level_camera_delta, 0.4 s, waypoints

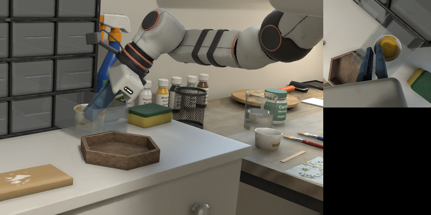R -116 268 1011, -60 80 -3, -17 -9 98, 12. Camera 321, 2 24 97, 100 -8 0

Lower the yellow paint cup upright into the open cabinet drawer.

R505477501
